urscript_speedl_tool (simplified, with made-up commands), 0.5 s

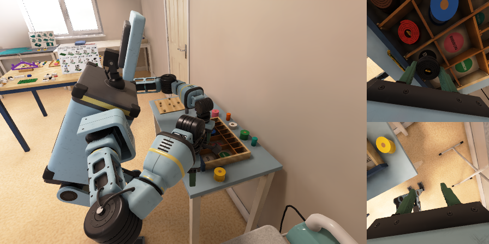R 17 536 473, 1 100 0, 9 0 -100, 63. L 92 648 825, 0 100 0, 88 0 -47, 54. Base. Camera 720, -1 54 84, 100 2 0

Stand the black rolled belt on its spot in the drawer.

right: speedl(in_tool([0.000, 0.000, 0.000, 0.00, 0.00, 0.00]), a=5)
right: rq_move(109)
left: speedl(in_tool([0.000, 0.000, 0.079, 0.00, 0.00, -0.01]), a=5)
left: rq_move(141)
set_base([0.000, 0.000, 0.000])
